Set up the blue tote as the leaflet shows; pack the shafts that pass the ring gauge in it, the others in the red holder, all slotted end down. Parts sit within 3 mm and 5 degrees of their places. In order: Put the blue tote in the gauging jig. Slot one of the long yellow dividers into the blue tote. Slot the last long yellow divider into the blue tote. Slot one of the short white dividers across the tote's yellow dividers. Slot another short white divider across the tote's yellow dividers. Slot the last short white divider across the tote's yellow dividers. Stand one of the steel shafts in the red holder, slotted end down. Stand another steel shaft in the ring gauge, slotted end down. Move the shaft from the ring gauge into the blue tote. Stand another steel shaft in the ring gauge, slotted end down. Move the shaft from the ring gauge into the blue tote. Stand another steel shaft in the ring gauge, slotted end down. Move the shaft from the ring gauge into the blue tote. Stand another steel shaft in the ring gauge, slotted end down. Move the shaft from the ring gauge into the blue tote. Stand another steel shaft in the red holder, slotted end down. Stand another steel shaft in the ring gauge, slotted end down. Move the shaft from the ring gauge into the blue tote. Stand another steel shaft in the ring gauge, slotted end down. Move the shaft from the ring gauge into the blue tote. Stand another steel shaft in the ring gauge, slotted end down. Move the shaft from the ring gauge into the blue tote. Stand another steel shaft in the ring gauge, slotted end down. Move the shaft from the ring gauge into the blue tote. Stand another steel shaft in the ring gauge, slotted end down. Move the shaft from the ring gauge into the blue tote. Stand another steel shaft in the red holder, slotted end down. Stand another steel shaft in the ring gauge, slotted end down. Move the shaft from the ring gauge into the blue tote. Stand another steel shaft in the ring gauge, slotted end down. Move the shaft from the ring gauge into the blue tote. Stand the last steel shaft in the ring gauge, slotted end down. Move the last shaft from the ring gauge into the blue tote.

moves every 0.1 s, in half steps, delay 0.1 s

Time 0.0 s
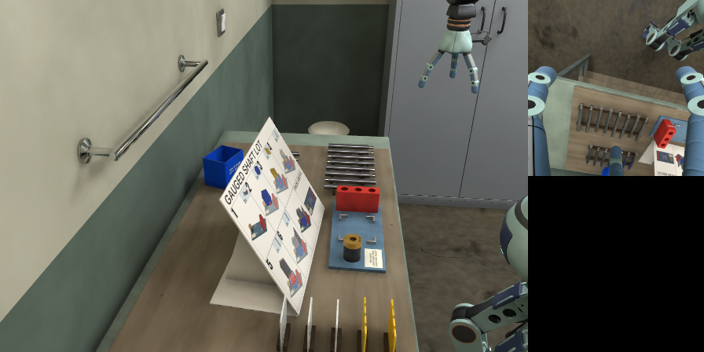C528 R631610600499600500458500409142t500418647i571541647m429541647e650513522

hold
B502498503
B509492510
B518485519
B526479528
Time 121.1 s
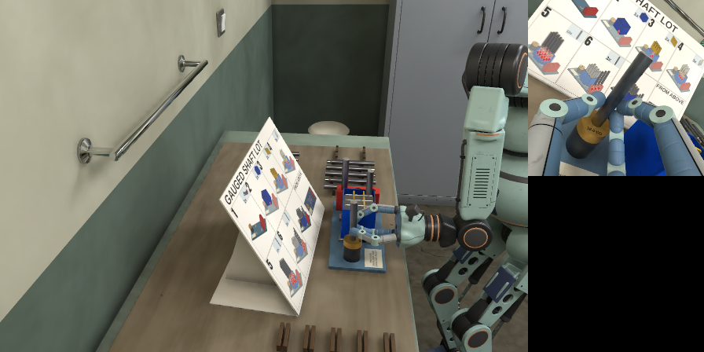C528 R548658489401503517516495599013t500476647i505507645m491506643e615571497

R503482500497496494500t500494500i517506502m488506503
R503470500491492486500t500502501i510503502
R504472501483486472500m495502502
R506482500474480458500
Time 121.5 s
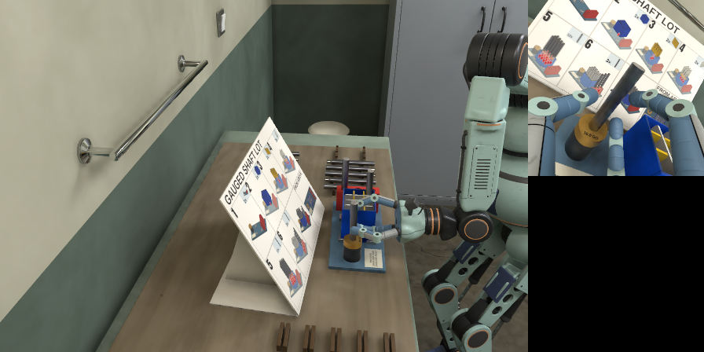C528 R548655489401509514513497599039t500468646i523514646m478512645e616564499

R507488501472480449500
R506492503472482446500m499501500
R504494501470482445500
R501492501472484446500
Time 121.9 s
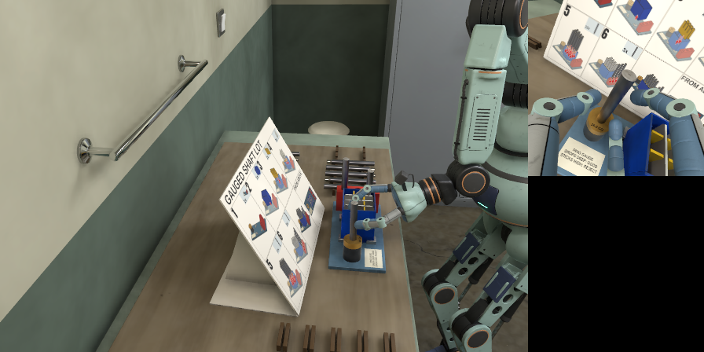C528 R549653488410542495502515599039t500472647i524514647m476513646e619543515

R499488501476484445500
R493482501480484446500
R487478501487484448500
R486474500493484451500
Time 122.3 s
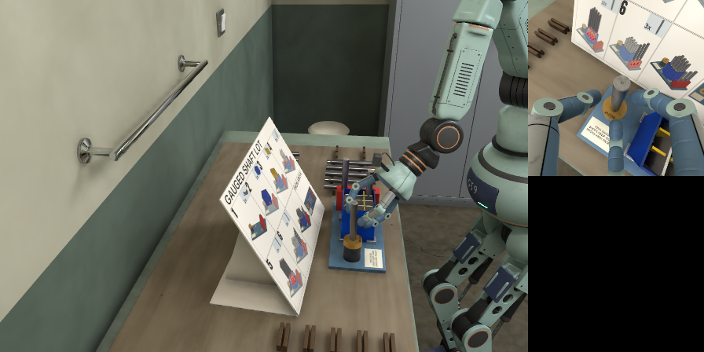C528 R550651488434571475500533594040t500472647i524514647m476514646e622530532

R483470500501484453500
R482468501510482456500
R483466494518482459500
R486470492525482460500
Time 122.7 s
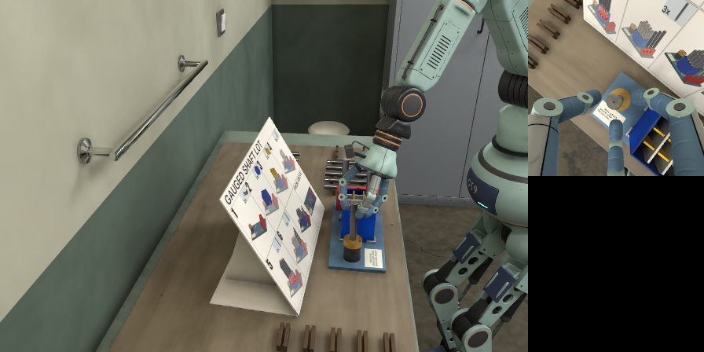C528 R548645488465589469500532595040t500472647i524514647m475514646e621527540

R489476492532482465500
R491480492538484470500
R493490493532490479500
R497500494523494486500
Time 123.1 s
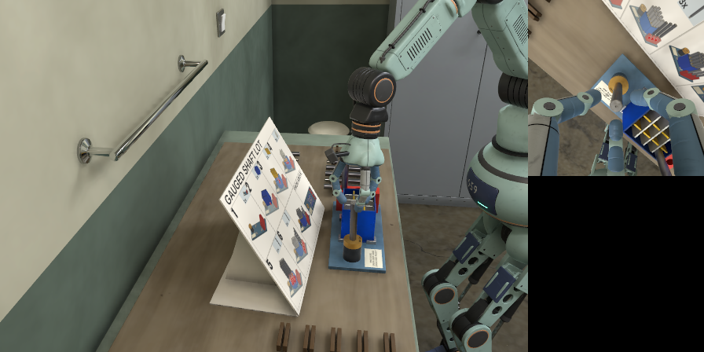C528 R547640487493599489493511599040t500472647i524514647m475514646e615534534

R500504497513496493500
hold
hold
hold
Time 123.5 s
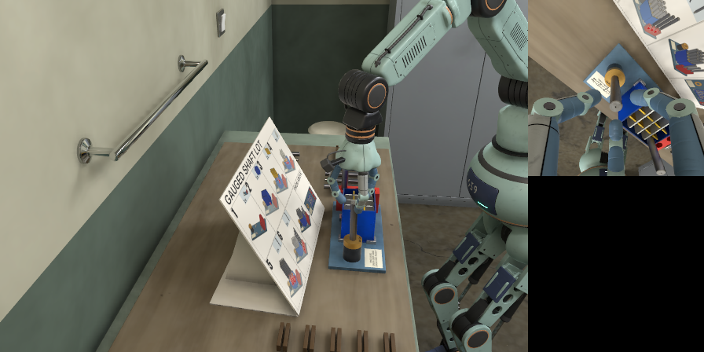C528 R546640487500600500490500600040t500472647i524514647m475514646e612539530

hold
hold
R500502497
hold
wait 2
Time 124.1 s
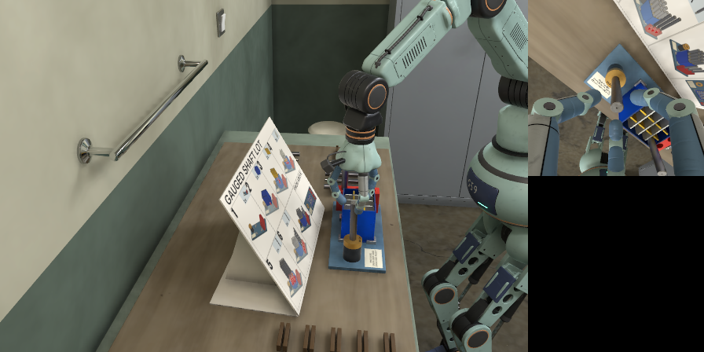C528 R546640487500600500490500600040t500472647i524514647m475514646e612539530

R500502500t500506500i496497500m504498500
R497506500
Rt500506500i496497500
Rt500506500i495497500m504498500
Rt500506500i495498500m504498500
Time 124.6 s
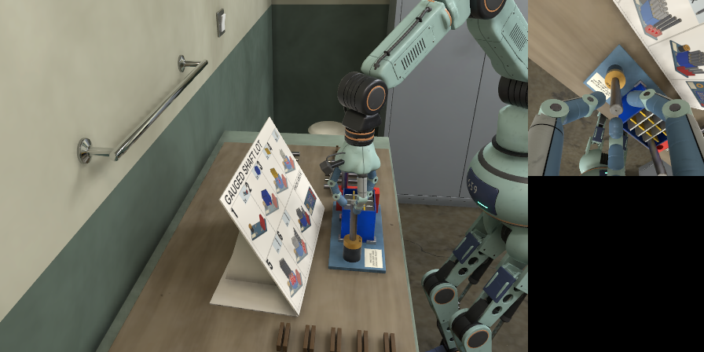C528 R546641487500600500490500600030t500478647i520511647m479512646e611539530

Rt500506500i495498500m504498500
Rt500506500i495497500m504498500
Rt500506500i495497500m504498500
Rt500506500i495497500m504497501
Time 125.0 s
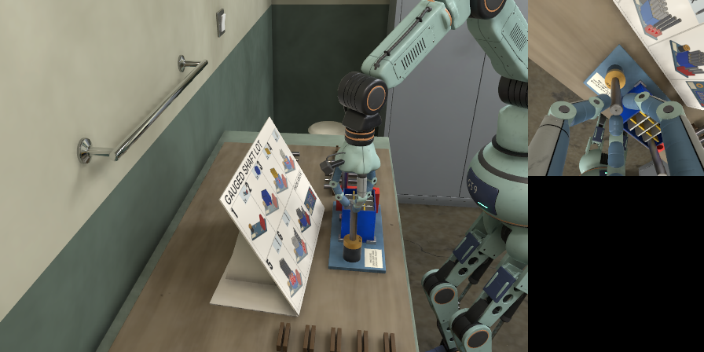C528 R546641487500600500490500600017t500486647i514509647m483510646e611539530

Ri495497499m504497500
Rt500500499i499499499m504497500
Rt500509495i490494494m510494494
Rt500517490i480488487m519489487
Rt500518490i479488486m519489487
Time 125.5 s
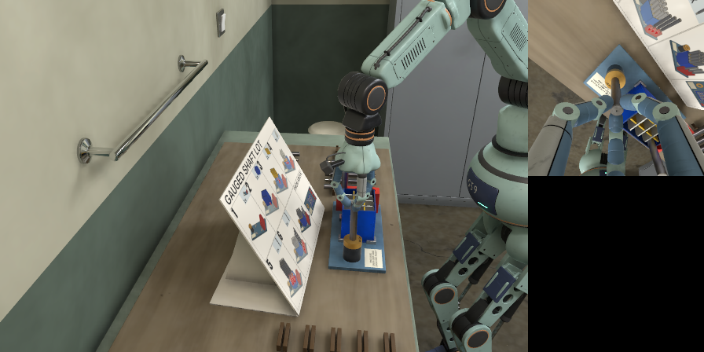C528 R546641487500600500490500600011t500488647i512507647m487508647e611539530

Ri481489488m518490489
Rt500516492
R503498500m518490489
R504498499
R503494500
R501490501
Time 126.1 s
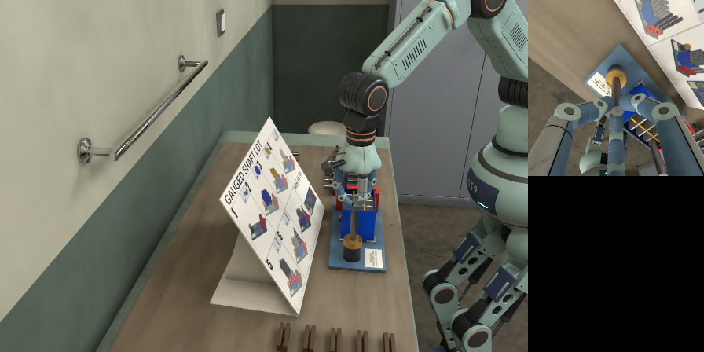C528 R547641486500600500490500600010t500490647i511507646m487508646e611539530

R500482500
R500476500
R500472500t500517490i479488486m520488486
R500472500t500519489i476486484m523486484
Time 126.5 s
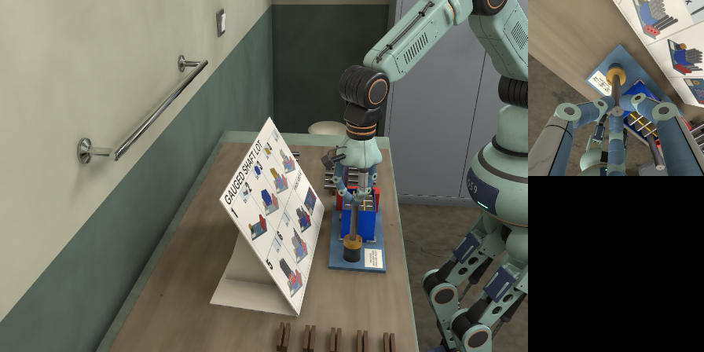C528 R547637487500600500490500600010t500490647i511507646m487508646e612538531

R501472499t500521487i474485481m525485481
R500470500
R500460500
R500450503501500499500
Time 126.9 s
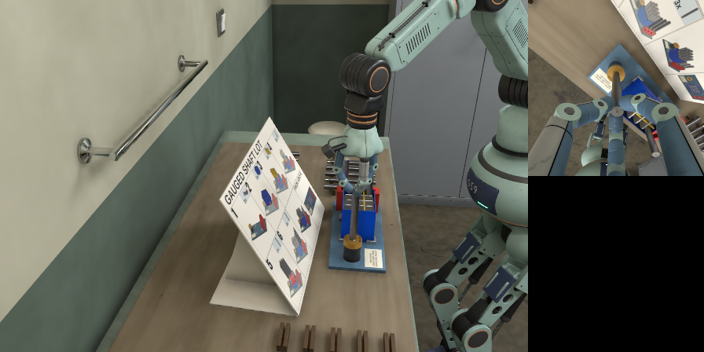C528 R547630487500600500490500600009t500490646i511506646m487508646e614536531

R504438513
R507434530
R511448559
R516466586
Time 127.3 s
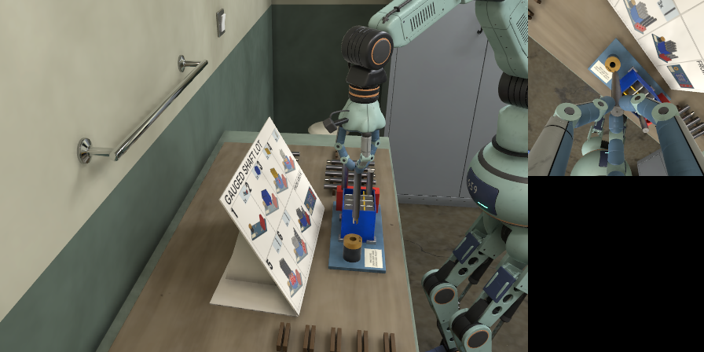C528 R548618491500600500490500600009t500490646i511506646m487508646e618531535

R517476605
R517478607
R523480596
R528486579
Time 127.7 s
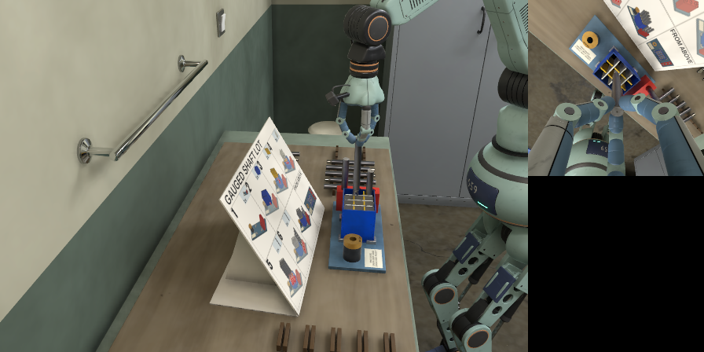C528 R551612513500600500490500600009t500490646i511506646m487508646e626523546

R524502552
R513516527
R504522510
R501518501
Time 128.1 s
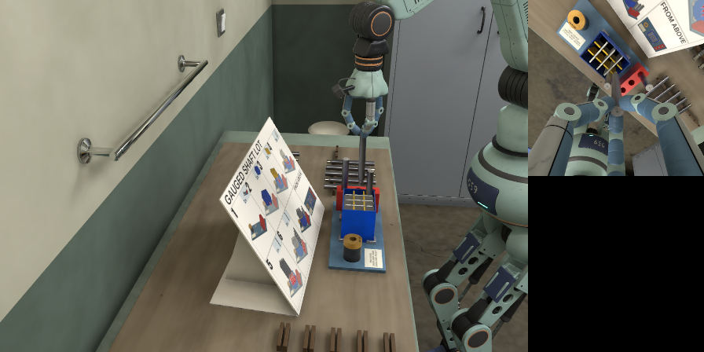C528 R555614523500600500490500600009t500490646i511506646m487508646e631519552

hold
R500502500
hold
R500498500
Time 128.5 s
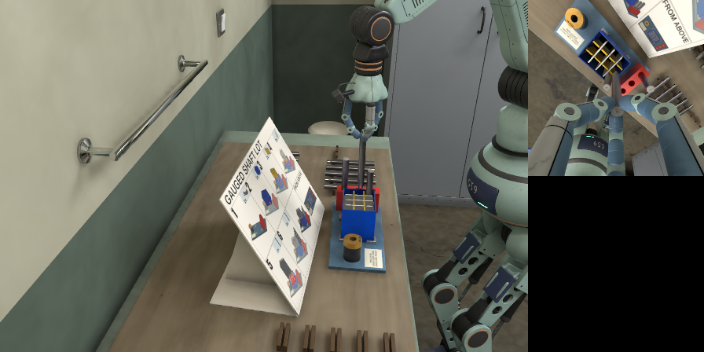C528 R556616523500600500490500600009t500490646i511506646m487508646e631519551

hold
hold
hold
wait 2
R503508500499500504500
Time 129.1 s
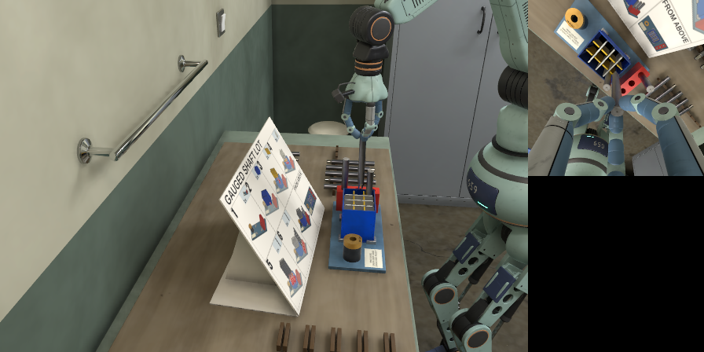C528 R556616523500600500490500600009t500490646i511506646m487508646e631519551

R504526499499500507500
R503556500497500506500
R500580500
R500588500
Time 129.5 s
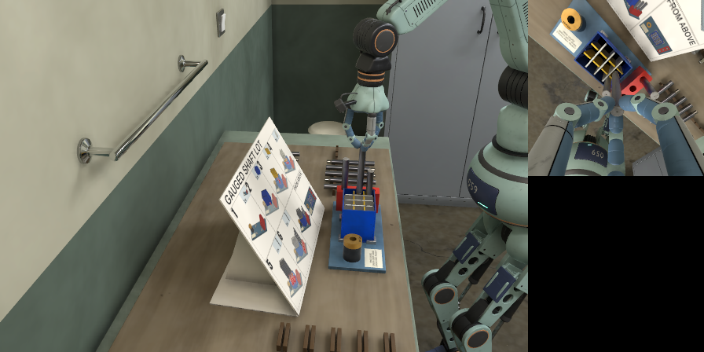C528 R556625523497600499490501600009t500490646i511506646m487508646e630519551

R500580500
R501554501
R501526501
R503510500
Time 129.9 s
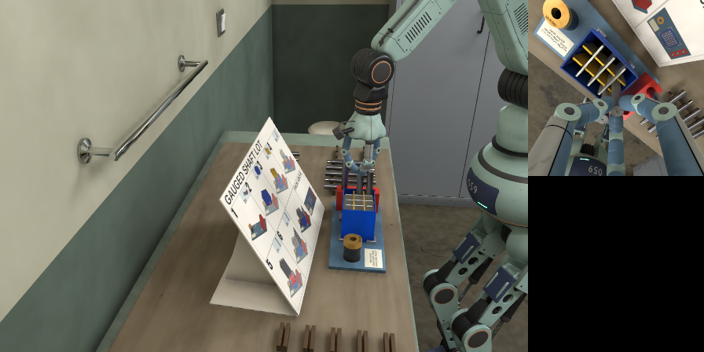C528 R556640523497600499490501600009t500490646i511506646m487508646e623524549

hold
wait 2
Rt500492499i505503500m501500500
Rt500493498
Rt500493498i505504499
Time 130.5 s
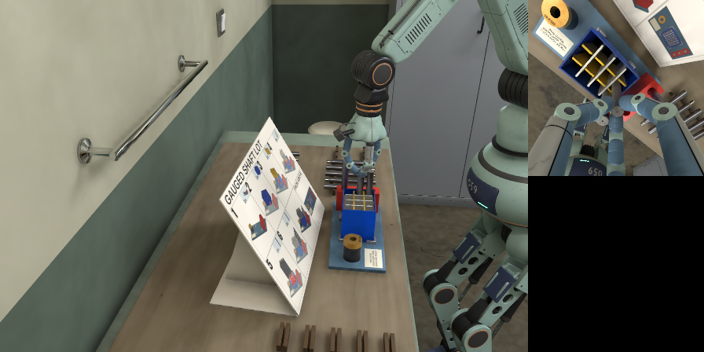C528 R556640523496600499490501600010t500489646i511506646m487508646e623524548

Rt500492499i505505499
Rt500497501i502502500m499500500
R499500501t500500502i500500501
Rt500503502
